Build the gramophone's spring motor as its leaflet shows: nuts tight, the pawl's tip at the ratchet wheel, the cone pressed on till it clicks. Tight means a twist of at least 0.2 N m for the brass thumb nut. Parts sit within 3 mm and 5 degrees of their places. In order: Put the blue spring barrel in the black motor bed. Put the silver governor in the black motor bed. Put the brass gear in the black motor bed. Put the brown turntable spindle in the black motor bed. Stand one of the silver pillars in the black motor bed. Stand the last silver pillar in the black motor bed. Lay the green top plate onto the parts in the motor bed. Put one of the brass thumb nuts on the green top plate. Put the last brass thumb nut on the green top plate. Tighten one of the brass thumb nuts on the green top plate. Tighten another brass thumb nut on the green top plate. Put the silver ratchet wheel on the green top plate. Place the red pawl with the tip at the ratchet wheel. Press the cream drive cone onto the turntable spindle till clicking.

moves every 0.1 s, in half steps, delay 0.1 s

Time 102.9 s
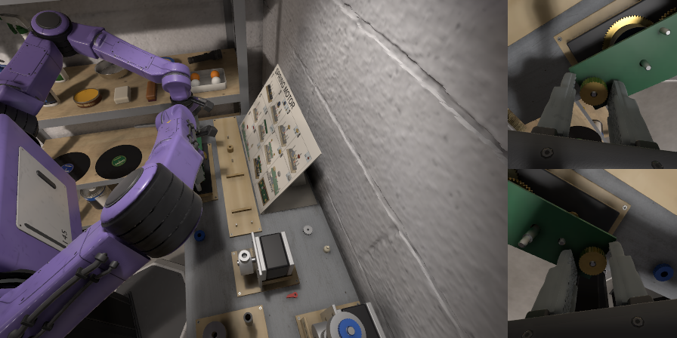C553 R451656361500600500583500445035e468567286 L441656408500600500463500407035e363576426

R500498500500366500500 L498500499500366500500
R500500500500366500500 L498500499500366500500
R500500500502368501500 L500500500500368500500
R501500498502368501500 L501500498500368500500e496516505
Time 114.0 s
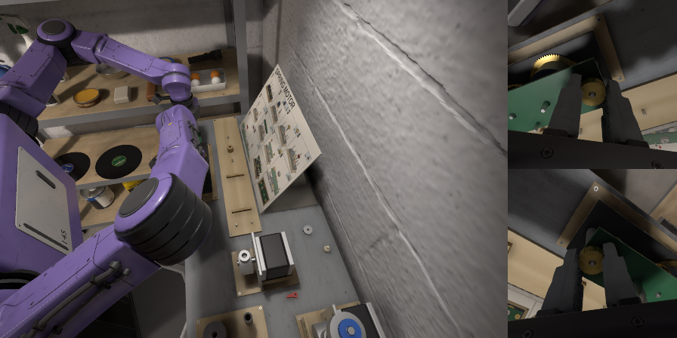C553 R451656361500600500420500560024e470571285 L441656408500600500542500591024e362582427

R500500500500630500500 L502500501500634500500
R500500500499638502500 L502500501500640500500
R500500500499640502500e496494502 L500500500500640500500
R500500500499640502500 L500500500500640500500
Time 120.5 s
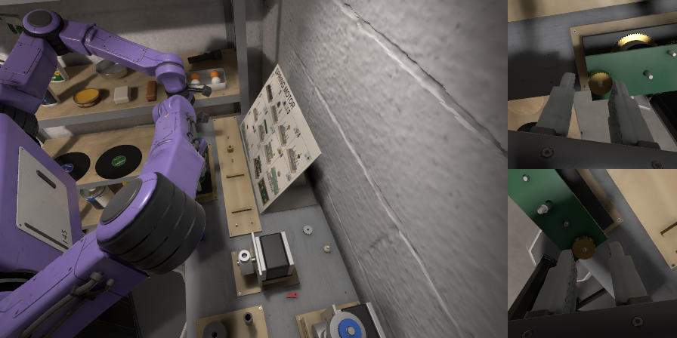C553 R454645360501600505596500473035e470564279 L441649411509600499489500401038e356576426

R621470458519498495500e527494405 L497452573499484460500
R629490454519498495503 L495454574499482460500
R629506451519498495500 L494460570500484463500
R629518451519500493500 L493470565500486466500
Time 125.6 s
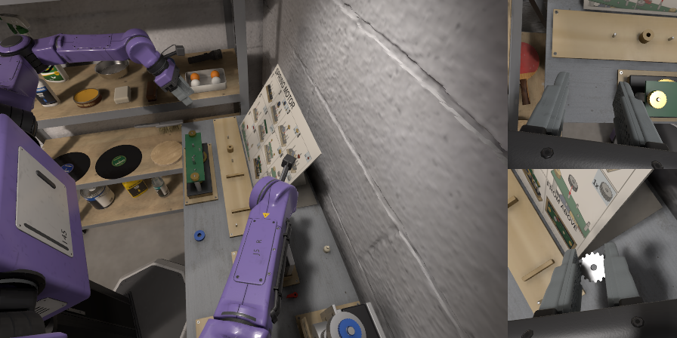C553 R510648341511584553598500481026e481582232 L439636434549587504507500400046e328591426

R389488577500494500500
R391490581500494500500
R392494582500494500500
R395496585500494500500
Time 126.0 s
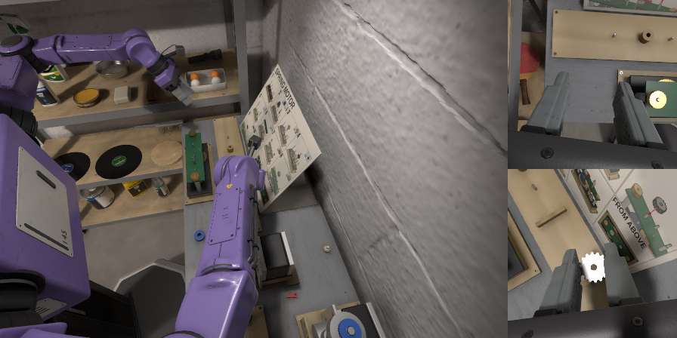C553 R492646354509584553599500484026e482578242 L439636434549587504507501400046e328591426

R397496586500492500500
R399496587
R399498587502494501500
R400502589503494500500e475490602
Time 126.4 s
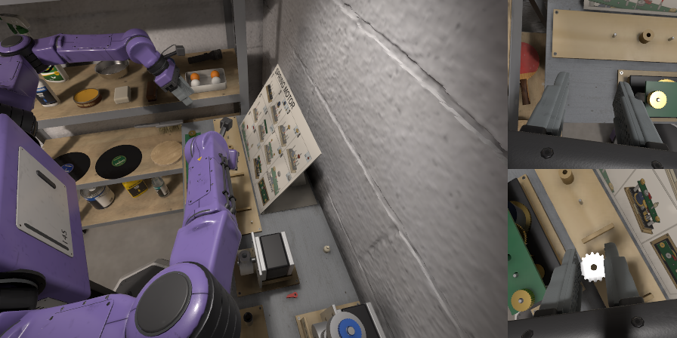C553 R474646369507584553599500488026e481575258 L439636434549587504507501400046e328591426

R402502590502494501500
R403504591500494500500
R409506588500494500500
R415508583
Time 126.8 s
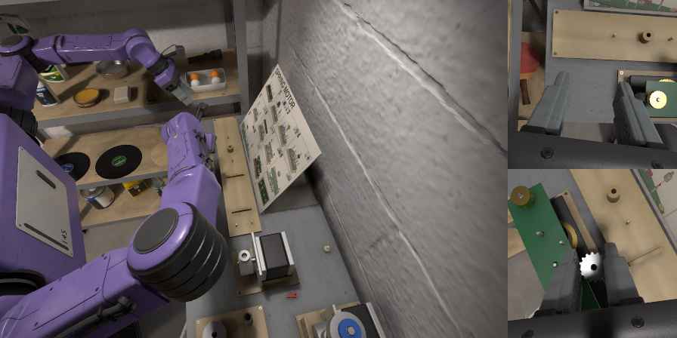C553 R457647385505584554600500491026e476574276 L439636434549587504507501400046e328591426

R431510567503496500500
R446516552503496500500
R467514533
R483510517
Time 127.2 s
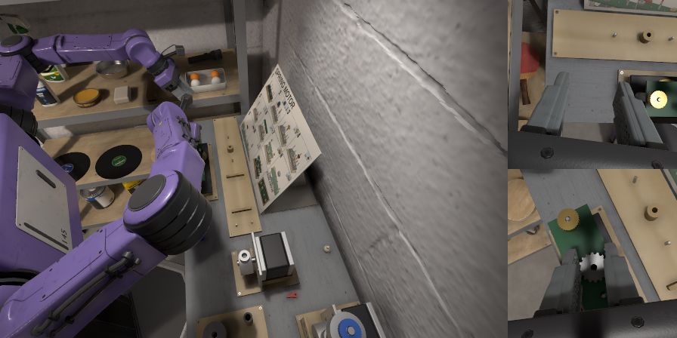C553 R445649396504584554600500493026e470576290 L439637435549587504507500400046e328591426

hold
hold
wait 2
R501504498
R501508498
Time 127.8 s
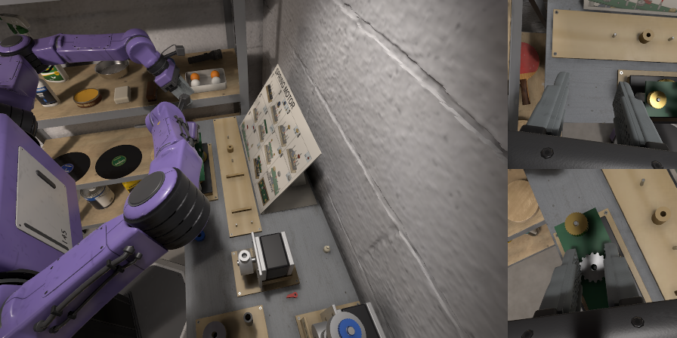C553 R444650397503584555600500494026e468577292 L439636434549587504507500400046e328591426

R501512498
R501514498
R501514498
R500514500
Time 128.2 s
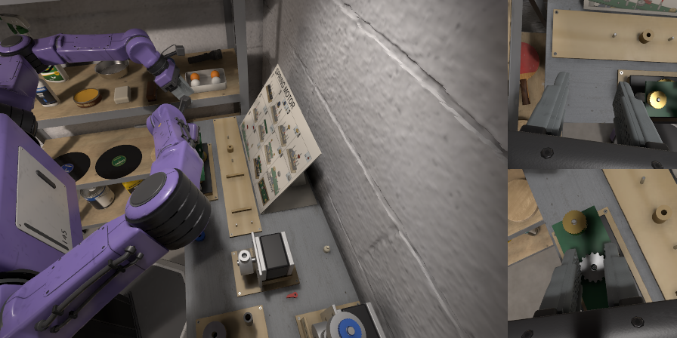C553 R444652397503584555600500494026e468578292 L439637434549587504507500400046e328591426

R500514500
R500514500
R501510498
hold
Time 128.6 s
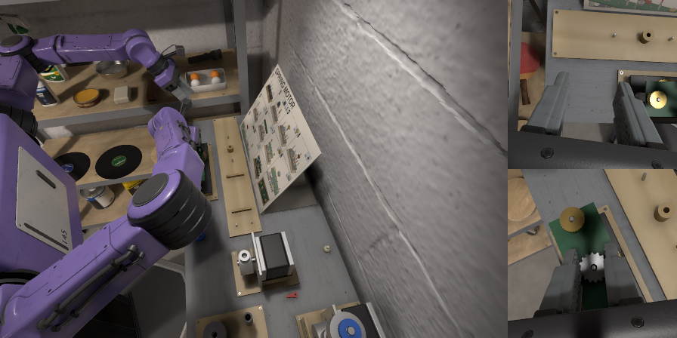C553 R444654397503584554600500494026e468579293 L439637434549587504507500400046e328591426

R500502500
hold
hold
R500502500499500502511
hold
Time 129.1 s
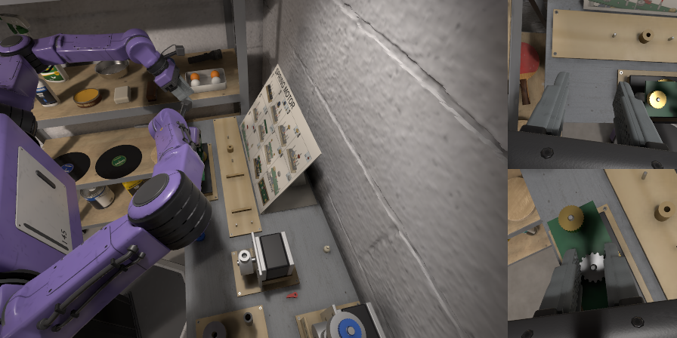C553 R444655397504584555600500494027e468580293 L439636434549587504507500400046e328591426

R500500500
hold
R501496498
R505482494501502498500
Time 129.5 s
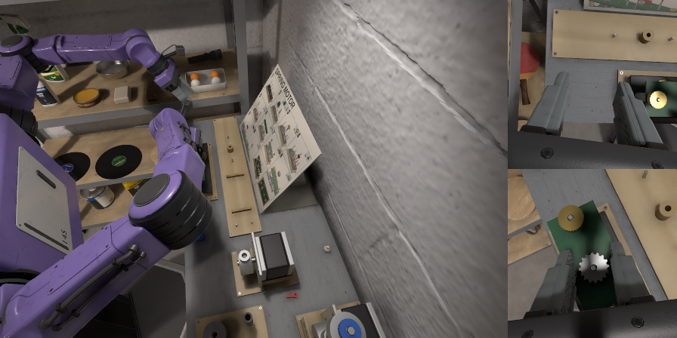C553 R444655397503584554600500494037e468580293 L439637434549587504507500400046e328591426

R513468485501504498500
R529464462500510500500
R548466439500516500500
R566472417500522500500
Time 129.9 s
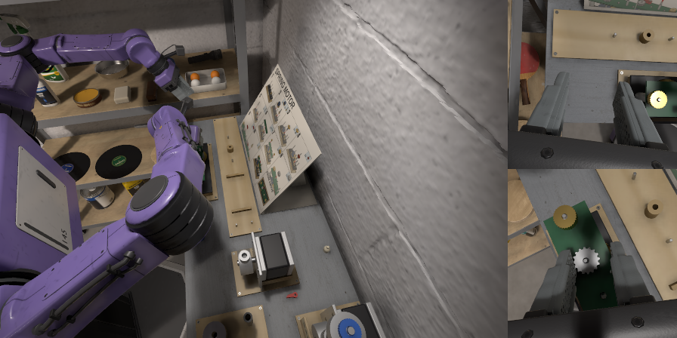C553 R447650394505584554600500490037e470577290 L439637435549587504507500400046e328591426

R578474404500526500500
R583476395500528500500e528462401
R584478393500528500500e523466394
R584480393500528500500e519472393
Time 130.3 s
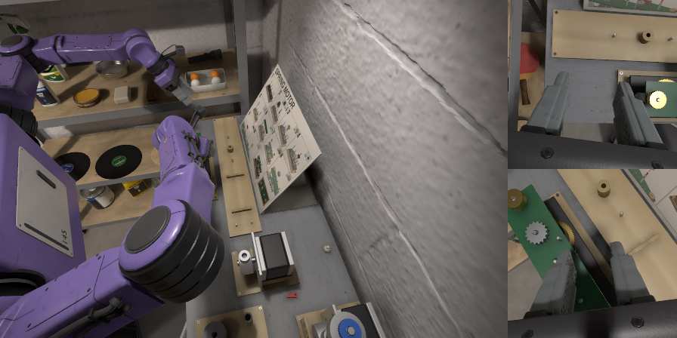C553 R460646377514583554597500475037e475571275 L439636434549587504507500400046e328591426

R584480393500528500500e513480391
R585482391500528500500e507484391
R585482392500528500497
R585482392501528498500
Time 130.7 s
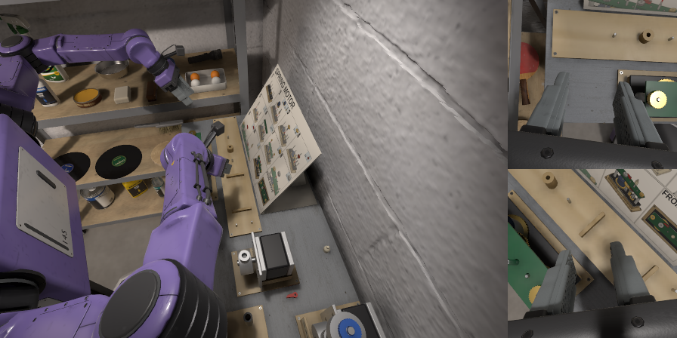C553 R475642359522583551592500460036e478567256 L439637434549587504507500400046e328591426

R585484392500528500500
R585486391500530500500
R585486391498530499500
R584486390498528499500
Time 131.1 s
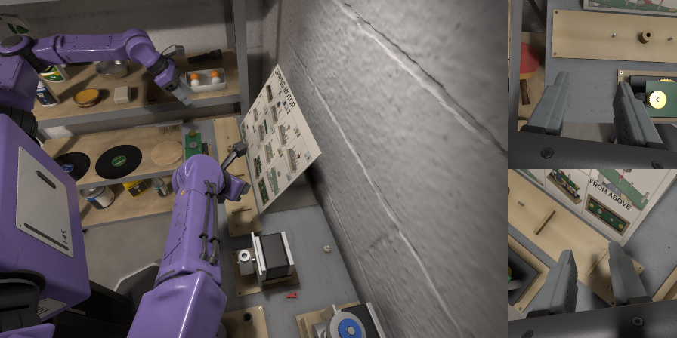C553 R489639341531582548584501445034e477567237 L439636434549587504507500400046e328591426

R584488390498528499497
R585488389501528498500
R585490389501528498500
R584490387500530500500
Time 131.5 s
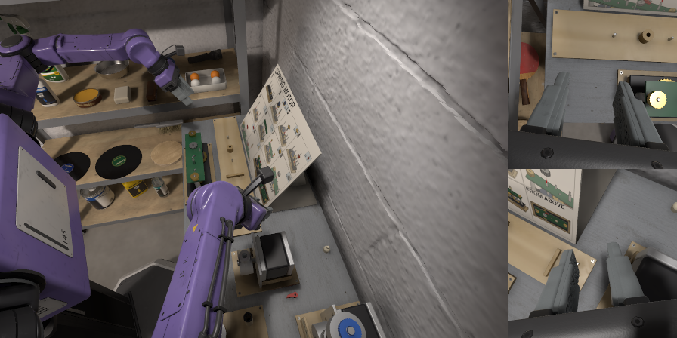C553 R504637322539582543574500433031e473570220 L439637434549587504507500400046e328591426

R584492387498530499500
R584494387498530499500
R498500499500500500500
hold
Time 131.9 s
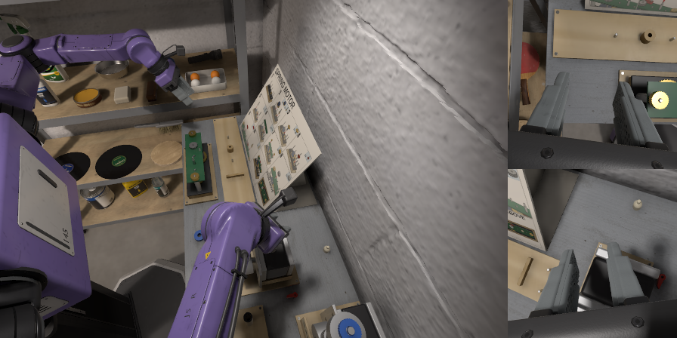C553 R512636312542582539567500426031e469574210 L439637435549587504507500400046e328591426

hold
hold
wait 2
E489497
L498498499 E465490
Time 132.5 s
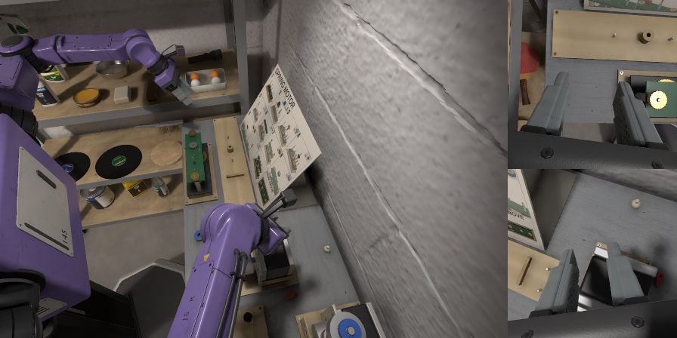C553 R512636311543582539567500426031e469574210 L439637435549587504507500400046e328591426

E432480
E400470
E375462
E362459
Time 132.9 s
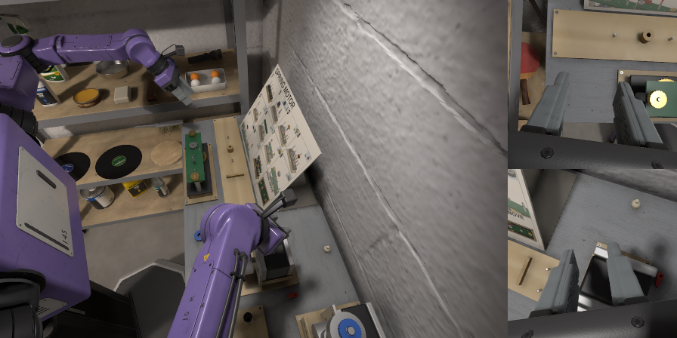C553 R512636311543582539567500426031e469574210 L439636435549587504507500400046e328591426

E363459
E378464
E406472
E442483
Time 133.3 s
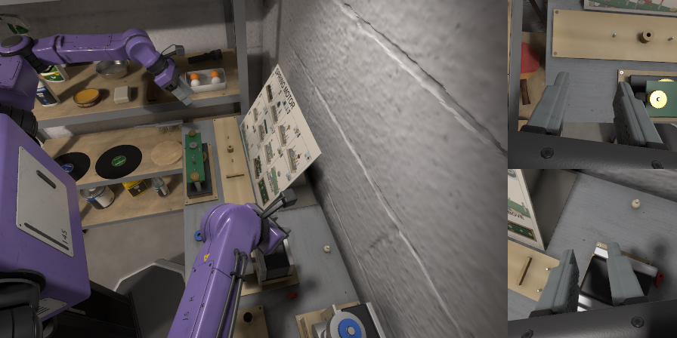C553 R512636311543582539567500426031e469574210 L439636435549587504507500400046e328591426

hold
hold
L501500497
hold
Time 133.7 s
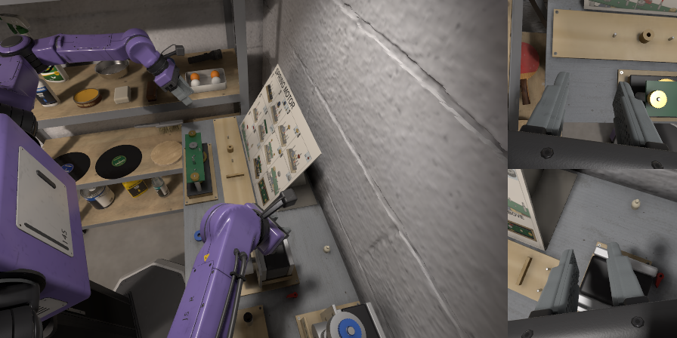C553 R512636311543582539567500426031e469574210 L439636435549587504507500400046e328591426

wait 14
R498500501
R492502509501496502500e501488508
R482506521499492503500e501466523
R472510535499488504500e499440542
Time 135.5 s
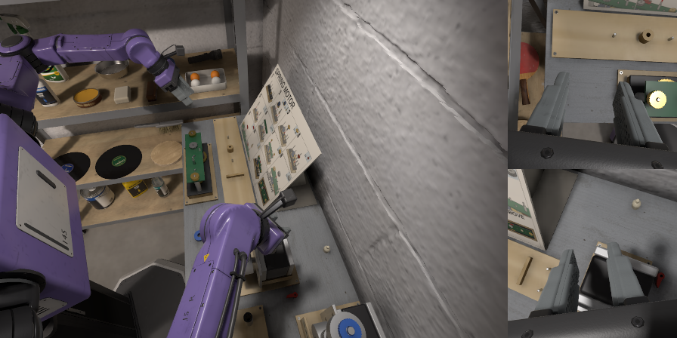C553 R512636312542582539567501426031e469574210 L439636434549587504507500400046e328591426

R465514539497486505500e492416558 L499500503
R471514533497490505500e479400570
R486508515497496503500e461390574
R506498494498504501500e448392572
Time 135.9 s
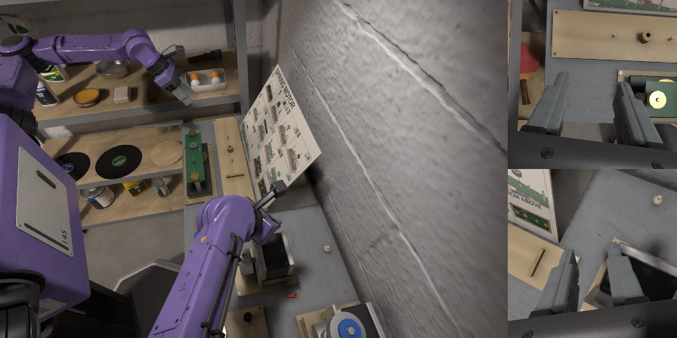C553 R507638318537583541572502431031e468561219 L439636434549587504507500400046e328591426

R523486480501510497500e439402565
R533476472503514495500e440420554
R532476475502512493500e450442540 L501500497
R521482482503508495500e468466523
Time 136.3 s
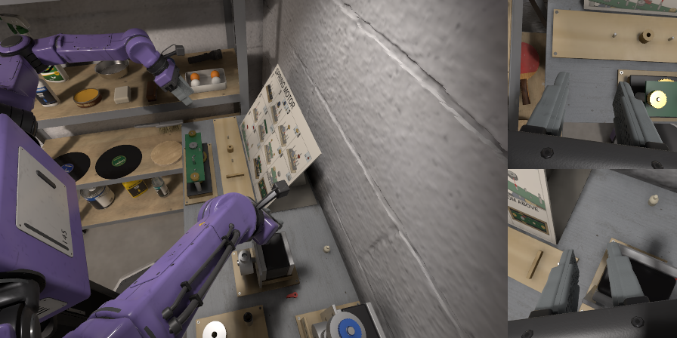C553 R509637316539583540570501428031e458544231 L439636434549587504507500400046e328591426

R509492491501504497500e483484512
R503498497e493494504
Re499498504 L498500501
hold
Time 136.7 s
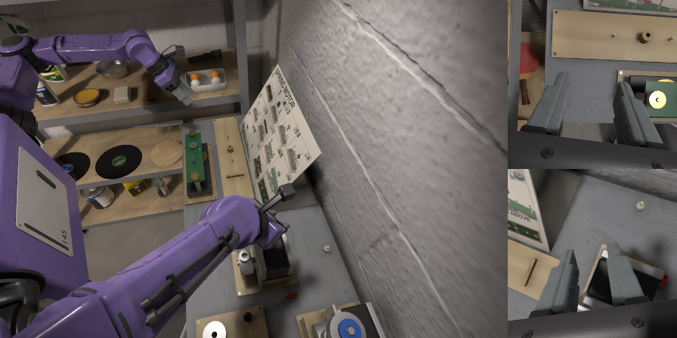C553 R512635314543582539567501426031e454540233 L439636434549587504507500400046e329591426

hold
R506502481500504500500 L500500500
R515504457500508500500
R527510428499514498500
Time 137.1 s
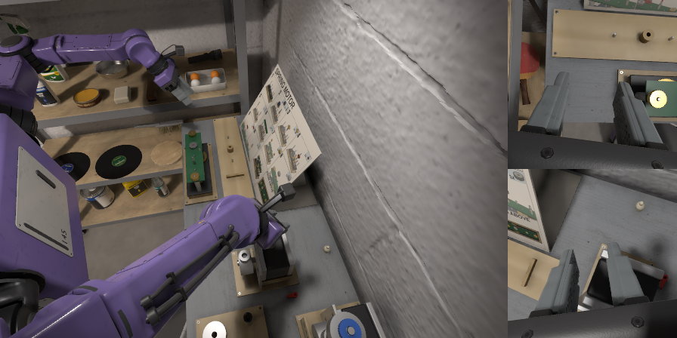C553 R512635313543582539567500425031e454540233 L439636435549587504507500400046e328591426

R533516411499516498500
R542526399499520498500
R549534393500522500500
R549544401500520500500
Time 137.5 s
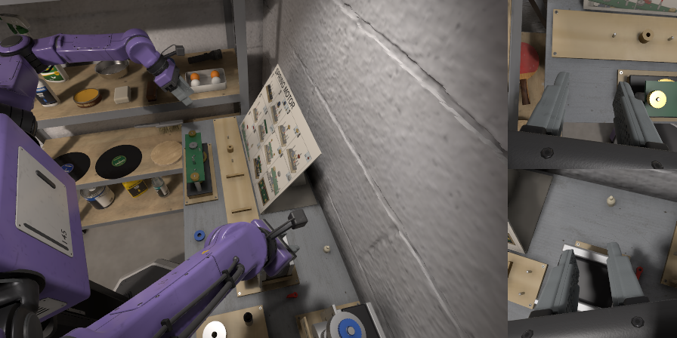C553 R517637299547581535560500420031e452541227 L439636434549587504507500400046e328591426

R545550413499518498500
R532558439499514498500
R519564462499512498500
R508576480 L500500500
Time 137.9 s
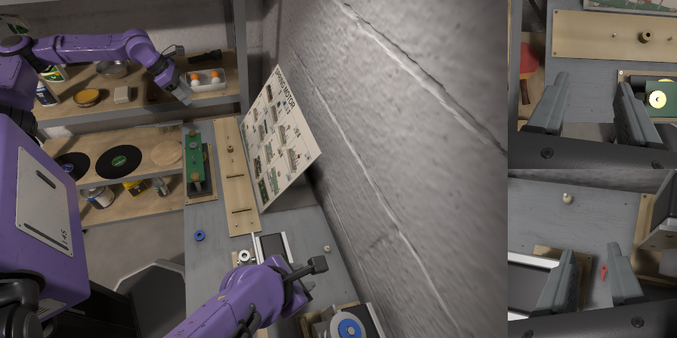C553 R525645284551581530551500414031e454545222 L439636434549587504507500400046e328591426

R504582492
R503578495
R501566497
R500552500
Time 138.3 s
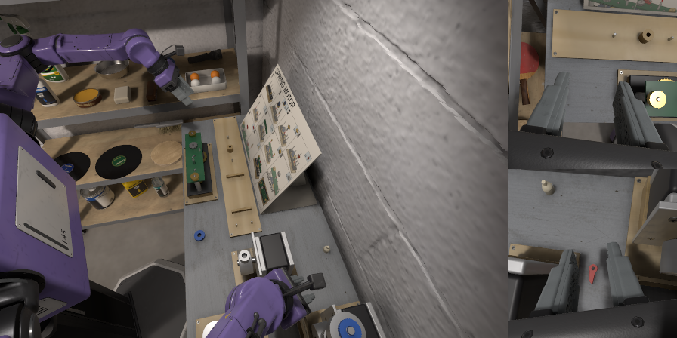C553 R526659282552581528548500412031e463556217 L439636434549587504507500400046e328591426

R498542501
R498534501
R498530501
R500520500
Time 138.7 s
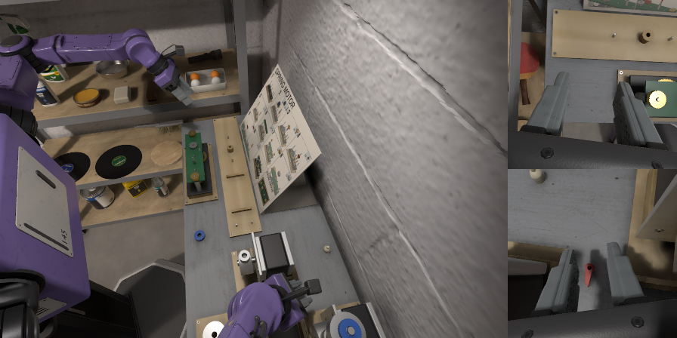C553 R526667282552581528548499412031e467564215 L439636434549587504507500400046e328591426

hold
hold
hold
hold
R501504502
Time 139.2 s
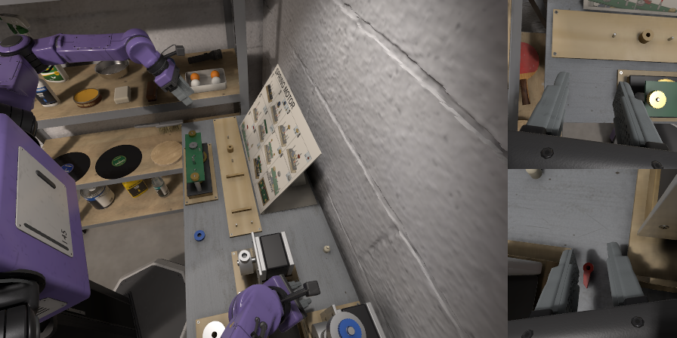C553 R526670282552581528548500412031e468567214 L439636434549587504507500400046e328591426

R499510503
R499514503
R498514501
R501514502
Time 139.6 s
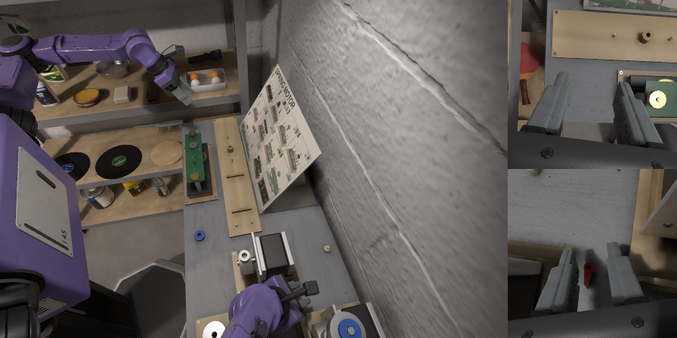C553 R526671282552581528548500412031e469568214 L439636434549587504507500400046e328591426

R499514503
R499514503
R499514503
R499514503
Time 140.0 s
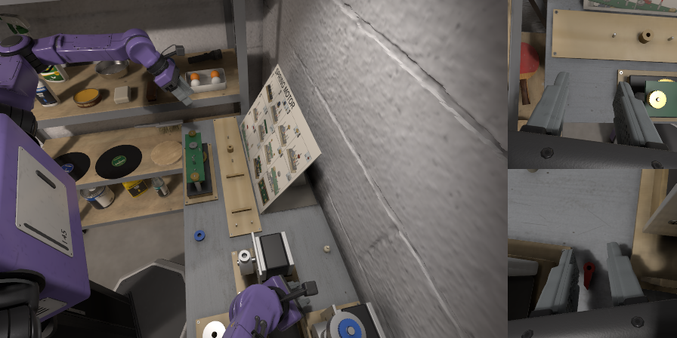C553 R526674283552581528548500412031e470570214 L439636434549587504507500400046e328591426

R499512503
R500514500
R500514500
R500514500
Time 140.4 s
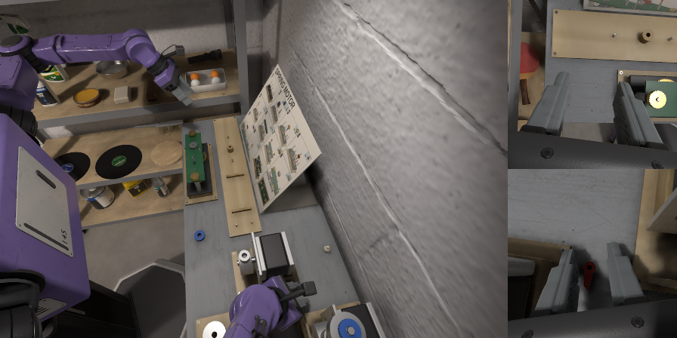C553 R526676283552581528548499412031e471572214 L439636434549587504507500400046e328591426

R500514500
R500512500
R500508500
hold
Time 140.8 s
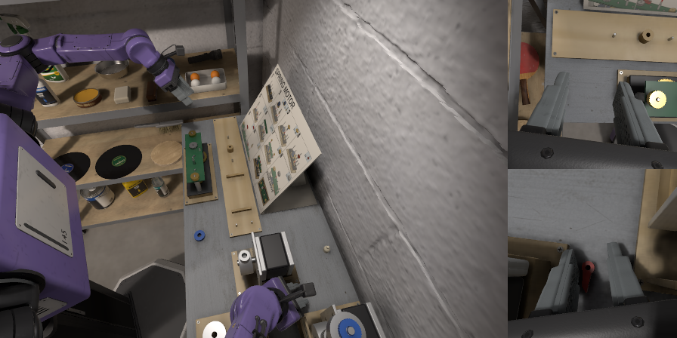C553 R526678283552581528548500412031e472574214 L439636434549587504507500400046e328591426

hold
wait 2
R500500500500500500478
hold
hold
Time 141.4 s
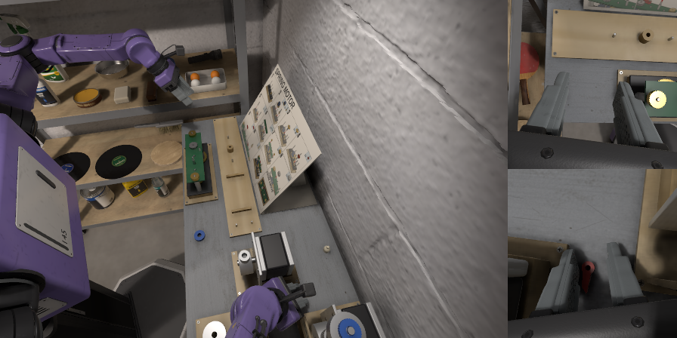C553 R526678283552581528548500412018e472574215 L439636434549587504507500400046e328591426

hold
R500498500
R500484500e496480506
R500464500e487464506
R500436500
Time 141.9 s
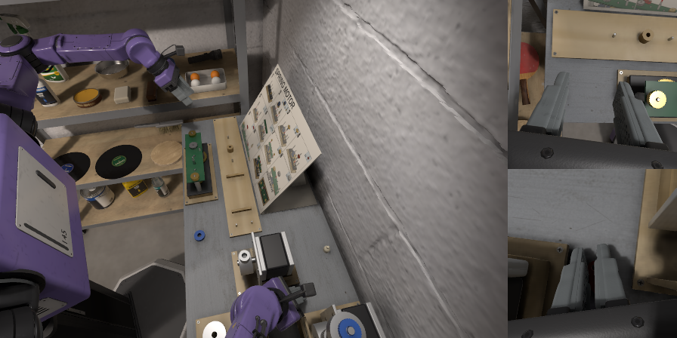C553 R526678283552581528548500412012e472574215 L439636434549587504507500400046e328591426

R498414501
R497394503500502500500
R497380503500506500500
R489376510498508501500
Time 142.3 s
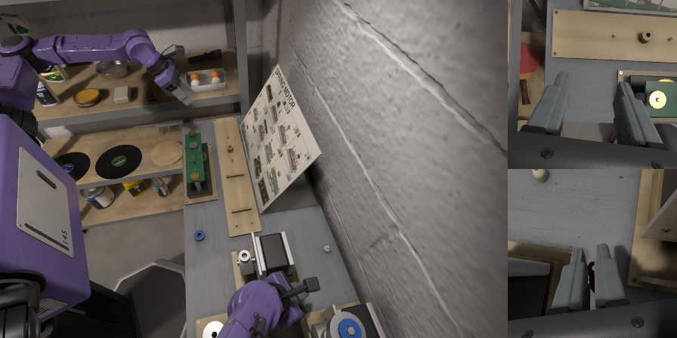C553 R526665283552581528548500412012e466562216 L439636434549587504507500400046e328591426

R475376521498510501500
R458388539498512501500
R441404556500514500500e439432539
R427430571501512502500e454446547
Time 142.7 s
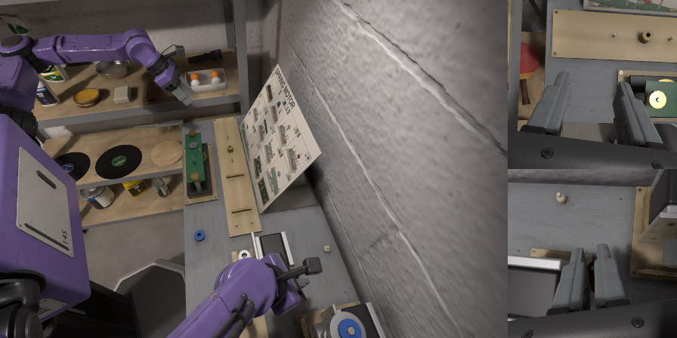C553 R522644287554581525543499410012e454545221 L439636434549587504507500400046e328591426

R415454581501512502500
R408478585498512501500
R407496588498512501500
R407512588500512500500
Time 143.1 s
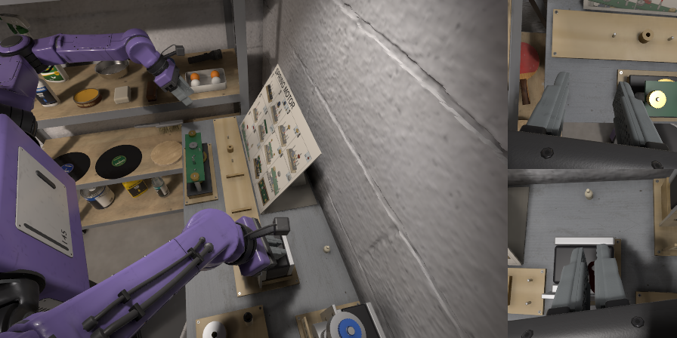C553 R509634299555581521536500407012e448537230 L439636434549587504507501400046e328591426

R407524588501512502500e504486600
R409536587501512502500
R410544585501512502500
R413554582500510500500
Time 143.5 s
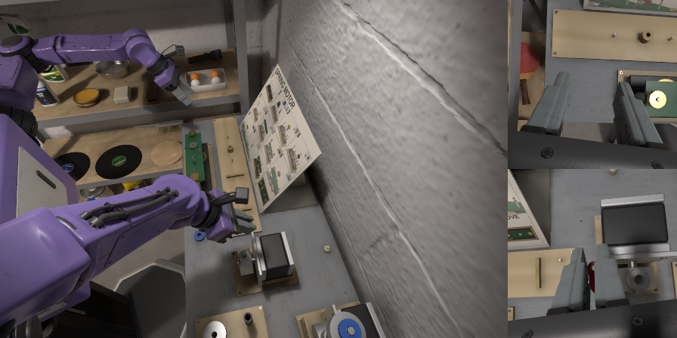C553 R493637314557581516529499404012e448534247 L439636434549587504507501400046e328591426

R417562578502510499500
R420572575502510499500e498534632
R425578572503512501500e493544631
R430588563501512502500
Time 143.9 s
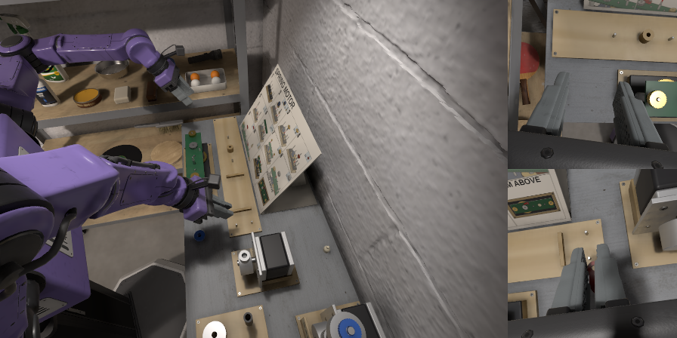C553 R479647328558581512522499402012e449537269 L439636434549587504507501400046e328591426

R437596557501512502500
R451598544500510500500 L500500500
R466596530500508500500e518582578
R480582515500506500500e534578550
